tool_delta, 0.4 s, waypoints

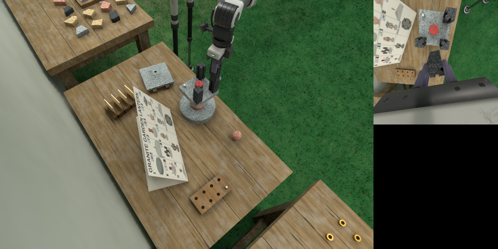R 119 645 596, -1 100 0, 55 0 84, 32. Base. Camera 1042, 0 89 46, 100 0 0

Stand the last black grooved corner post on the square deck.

R587488509500500524468 B500500500
